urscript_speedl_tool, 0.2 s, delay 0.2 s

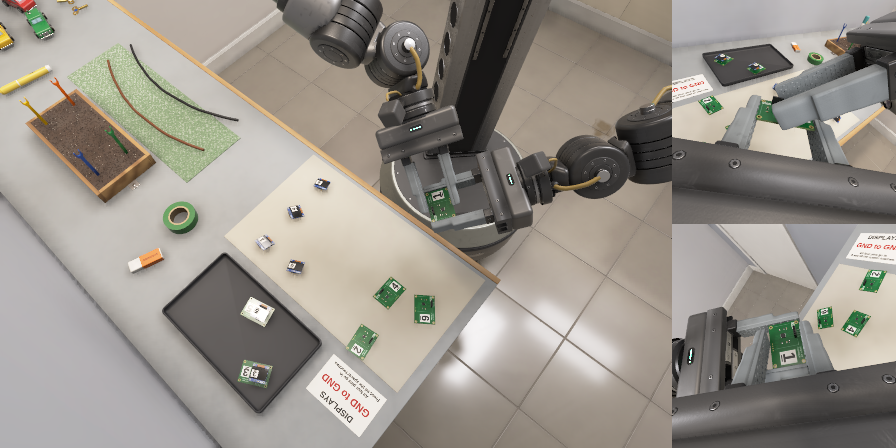R 124 541 308, 29 56 -78, -93 35 -10, 34. L 124 563 307, -94 34 -10, -11 0 99, 49. Camera 1556, -4 89 45, 100 4 0

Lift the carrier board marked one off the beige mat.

speedl(in_tool([0.000, 0.000, 0.000, 0.00, 0.00, 0.00]), a=5) # right
rq_move(145) # right
speedl(in_tool([0.000, 0.000, 0.000, 0.00, 0.00, 0.00]), a=5) # left
rq_move(163) # left
